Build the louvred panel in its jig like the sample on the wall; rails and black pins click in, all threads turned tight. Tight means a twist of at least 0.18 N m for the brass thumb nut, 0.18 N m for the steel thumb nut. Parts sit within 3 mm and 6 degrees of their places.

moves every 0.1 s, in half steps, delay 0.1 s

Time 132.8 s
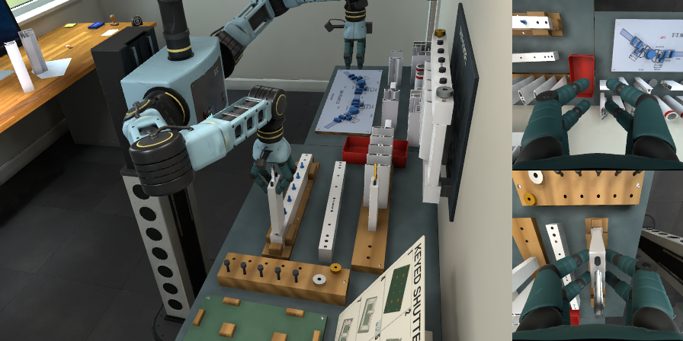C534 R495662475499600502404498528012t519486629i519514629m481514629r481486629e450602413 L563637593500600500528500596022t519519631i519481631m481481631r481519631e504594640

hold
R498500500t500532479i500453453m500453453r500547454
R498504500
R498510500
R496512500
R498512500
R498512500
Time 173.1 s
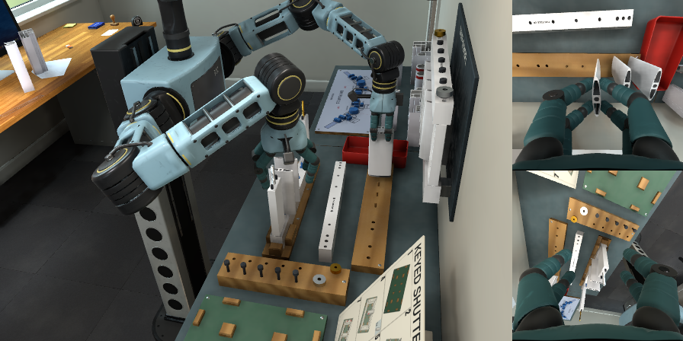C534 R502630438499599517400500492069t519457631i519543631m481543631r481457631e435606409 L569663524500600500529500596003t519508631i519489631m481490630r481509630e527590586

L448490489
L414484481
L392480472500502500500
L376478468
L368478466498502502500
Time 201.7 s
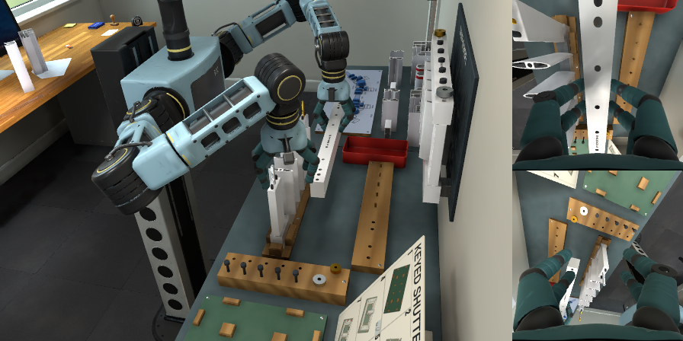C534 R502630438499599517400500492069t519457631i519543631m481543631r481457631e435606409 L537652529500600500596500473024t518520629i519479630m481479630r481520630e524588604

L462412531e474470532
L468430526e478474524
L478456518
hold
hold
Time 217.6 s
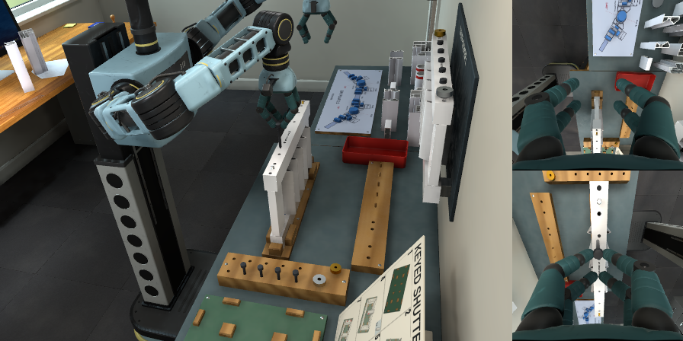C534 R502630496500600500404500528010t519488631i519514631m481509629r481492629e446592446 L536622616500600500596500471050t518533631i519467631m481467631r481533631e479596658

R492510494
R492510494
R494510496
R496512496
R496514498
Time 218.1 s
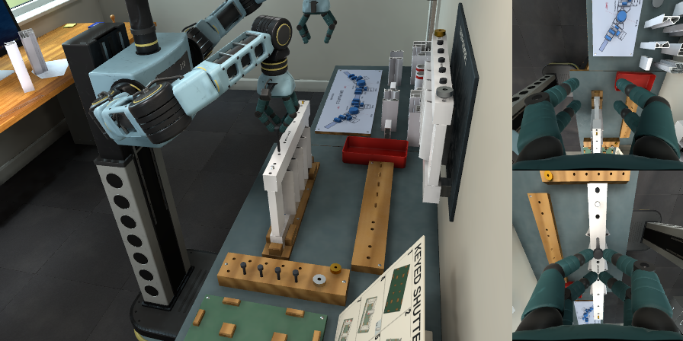C534 R501632495500600501404500528010t519488631i519514631m481509629r481492629e445594445 L536622616500600500596500471050t518533631i519467631m481467631r481533631e479596658

R496514498
R496510500
R498506500
hold
hold
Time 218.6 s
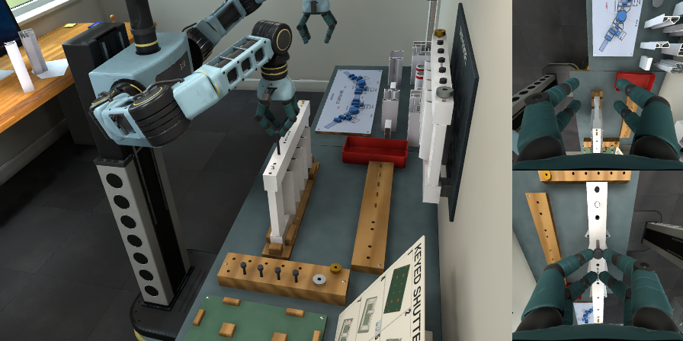C534 R500634495500600501404500528010t519488631i519514631m481509629r481492629e445595444 L536622616500600500596500471050t518533631i519467631m481467631r481533631e479596658

hold
R496514498
R496530498
R496544498
R498548500
R498548500
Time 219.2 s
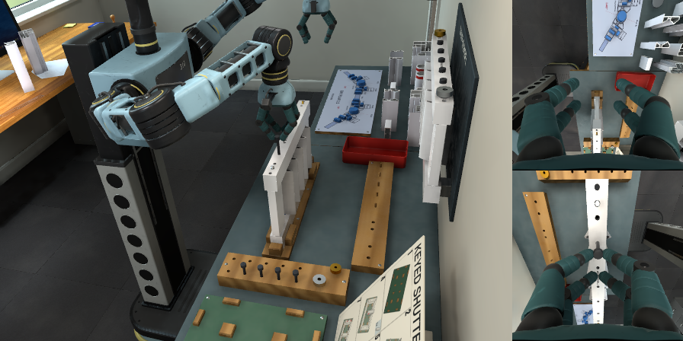C534 R500638495500600501404500528010t519488631i519514631m481509629r481492629e445596443 L536622616500600500596500471050t518533631i519467631m481467631r481533631e479596658

R498544500
R496530498
hold
hold
hold
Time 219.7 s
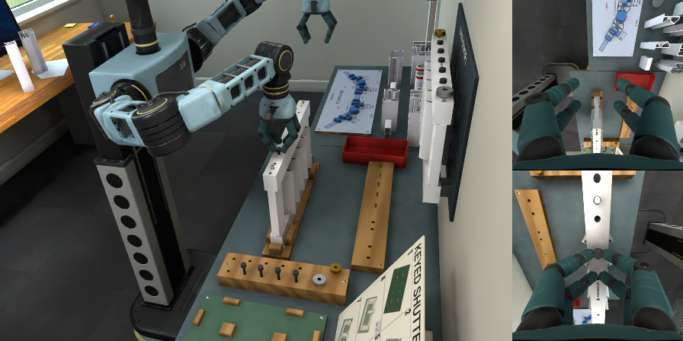C534 R500646495500600501404500528010t519488631i519514631m481509629r481492629e445599442 L536622616500600500596500471050t518533631i519467631m481467631r481533631e479596658

hold
Rt500501500i500497499
R498498500t499500500i500499500
Rt500498500i500502500m500502500r500498500
R498494498t500496500i500504500m500505500r500495500
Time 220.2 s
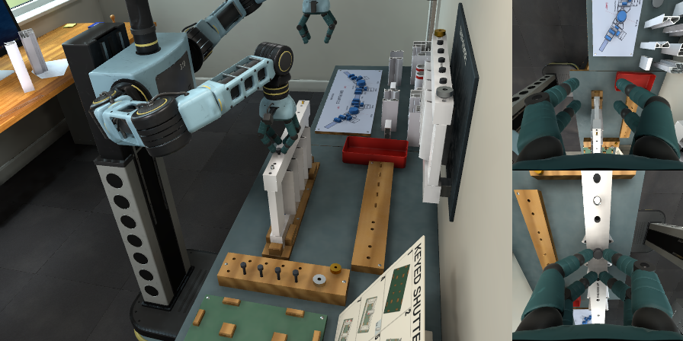C534 R500646495500600501404500528011t518487631i519514631m481509629r481492629e445600442 L536622616500600500596500471050t518533631i519467631m481467631r481533631e479596658

R494476492t501493500i500508500m500508501r500490501
R490458480t500494500i500506500m500508501r500490501
R477458448i500503500m500507501r500492501
R463472413
R452488383m500503501
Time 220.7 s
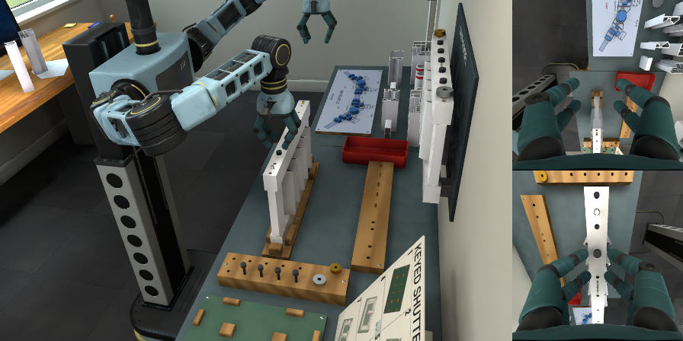C534 R499641490500600501404500528025t518480631i519521631m481518630r481482630e443598441 L536622616500600499596500471050t518533631i519467631m481467631r481533631e479596658

R446496371e405516445
R444504367498500500500r500499500
R444514371
R444542385
R447572403
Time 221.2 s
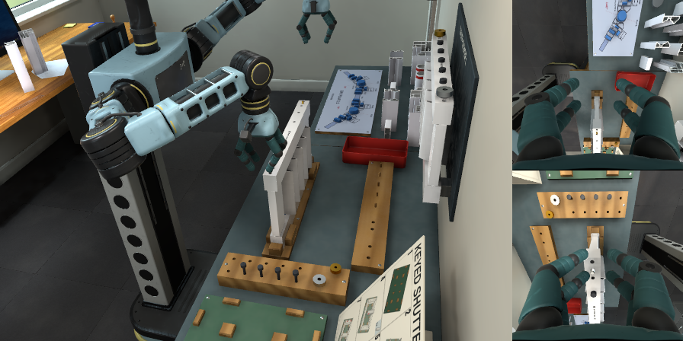C534 R489641465501600501404500528025t518480631i519521631m481520631r481480631e424602430 L536622616500600500596500471050t518533631i519467631m481467631r481533631e479596658

R451600427
R457618449
R461628463
R460632471
R462632473
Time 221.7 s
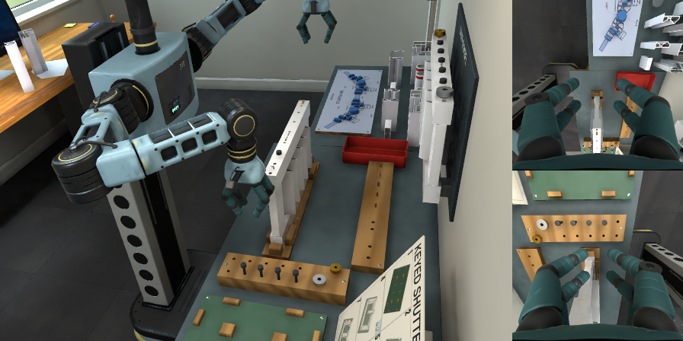C534 R480662452500600500404500528025t518480631i519521631m481520631r481480631e409611426 L536622616500600500596500471050t518533631i519467631m481467631r481533631e479596658

R464628475
R470616482
R478602488
R488586494
R494570498
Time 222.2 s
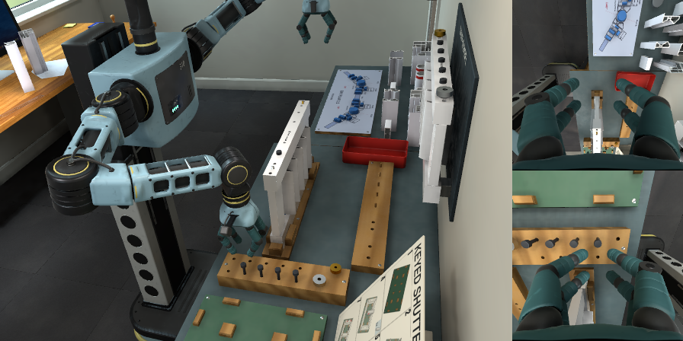C534 R474686448500600500404500528025t518480631i519521631m481520631r481480631e402617426 L536622616500600500596500471050t518533631i519467631m481467631r481533631e479596658

R496544500
hold
R498508500
R498502500
hold
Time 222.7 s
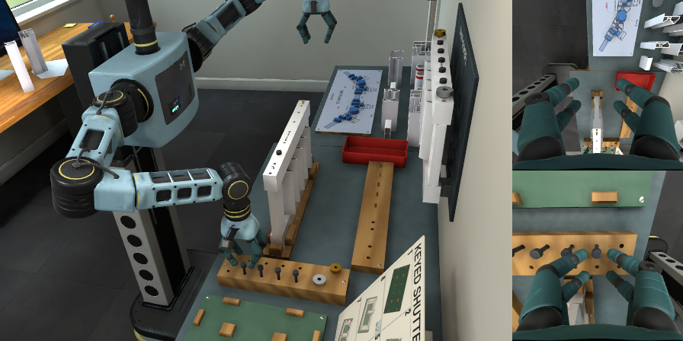C534 R474694448500600500404500528025t518480631i519521631m481520631r481480631e403619426 L536622616500600500596500471050t518533631i519467631m481467631r481533631e479596658

hold
hold
hold
R500498502
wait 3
R498500502t500505500i500496500m500495500r500504500
R498502500e506492498
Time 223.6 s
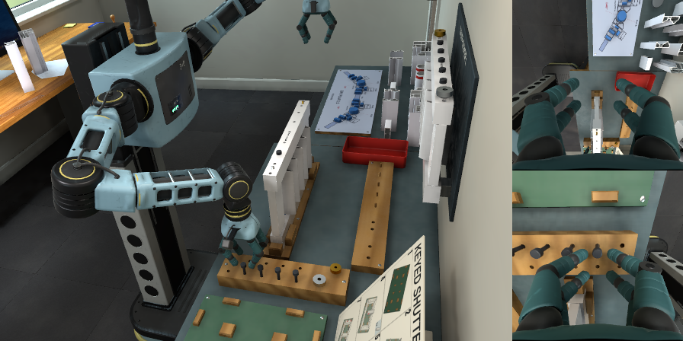C534 R474694448500600500404500528025t518480631i519521631m481520631r481480631e403619426 L536622616500600500596500471050t518533631i519467631m481467631r481533631e479596658

Rt500505500i500496500m500495500
Rt500504500i500496500m500495500r500504500
Rt500503500i500496500r500504500
Rt500501500i500498500m500499500r500501500
Rt500505498i500493498m500493497r500506498
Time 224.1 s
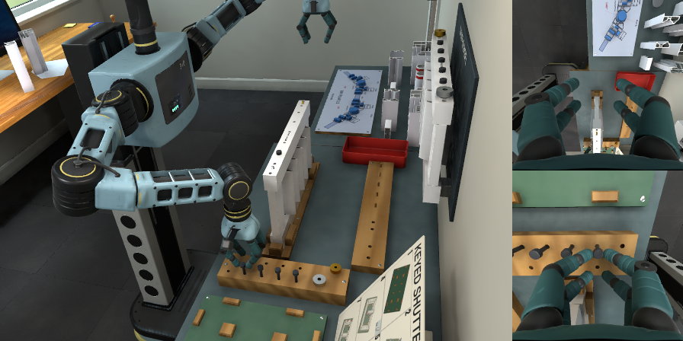C534 R474694448500600500404500528012t518486631i519515631m481513631r481486631e404618426 L536622616500600500596500471050t518533631i519467631m481467631r481533631e479596658

R498496502t500511496i500485494m500485494r500514495
R498478502t500513494i500481491m500481491r500518492
R498456500m500486493
R498428500t500510496i500484493m500491496r500509496
R500406502t500509497i500486494m500493497r500507497
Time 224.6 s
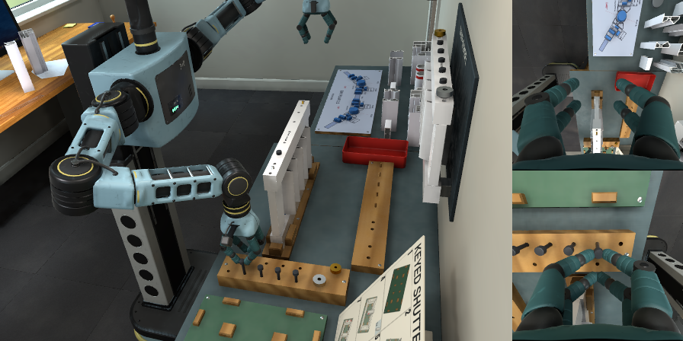C534 R474690448500600500404500528008t518489630i519513630m481505628r481493628e403617426 L536622616500600500596500471050t518533631i519467631m481467631r481533631e479596658

R504386506i500485494m500492497
R510374510t500508497i500486495m500493497r500506497
R518366518t500507497i500489496m500495498r500504498
R526364526t500505498i500491497m500498499r500502499
R532362534t500504499i500493498m500501500r500500501
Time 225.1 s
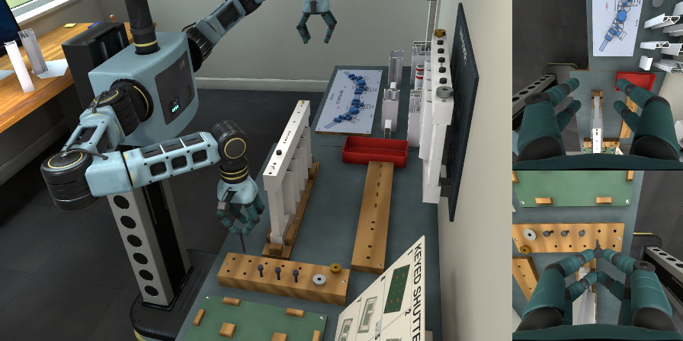C534 R476667449501600500404501528009t518489630i519513631m481505628r481493628e402614426 L536622616500600500596500471050t518533631i519467631m481467631r481533631e479596658

R535360537t500503499i500495498m500502501r500499501e564454509
R535360539r500498501e566448513
R537362541t500502500i500496499m500502501e570442519
R539372555i500497499m500502501r500497501
R543386571t500501500m500503501
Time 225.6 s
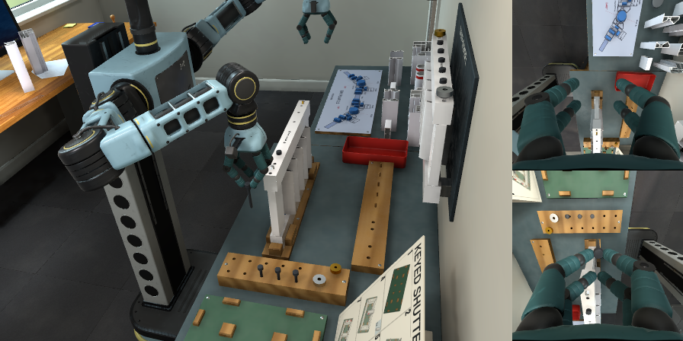C534 R484639457500600500404500528010t518488631i519514631m481507629r481491630e414605427 L536622616500600500596500471050t518533631i519467631m481467631r481533631e479596658

R547418597i500498499
R550448617r500498500
R550474631
R550490637m500501500
R548498639
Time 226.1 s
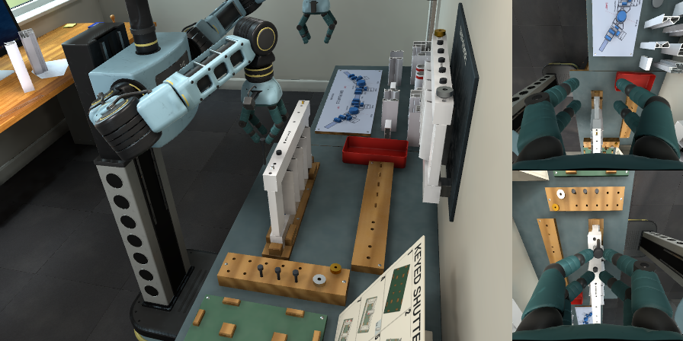C534 R494626477500600499404500528011t518488631i519515631m481510630r481488630e431595435 L536622616500600500596500471050t518533631i519467631m481467631r481533631e479596658

R548500639e587470577
R546500633
R542502623t500502499i500497499
R533514594i500496499m500499500r500501500
R521524564t500503499m500498500r500502500
